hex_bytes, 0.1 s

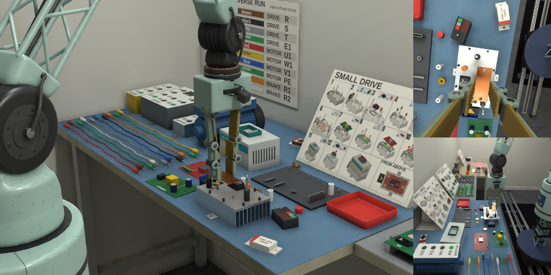R 26 612 1460, -1 100 -1, -83 -1 -56, 33. Base. Camera 734, -1 34 94, 100 3 0

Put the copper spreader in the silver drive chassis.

802805867800800800DB0800800800
